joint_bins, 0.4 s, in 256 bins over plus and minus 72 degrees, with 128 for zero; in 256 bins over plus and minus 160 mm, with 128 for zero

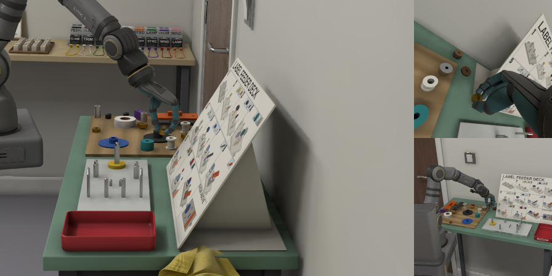R joints 8 15 -35 114 24 18 -19, 425 -289 87, 0 0 -100, 76 -65 0, 14, tips 13 24 105, 20 51 106, 5 50 106. Torso joints 511. Base. Camera -42 -1750 541, 35 89 -29, 93 -35 5

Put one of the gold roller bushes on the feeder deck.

155 130 130 122 142 135 107 1 128 128 128 128 128 128 128 128 128 128 128 128 128
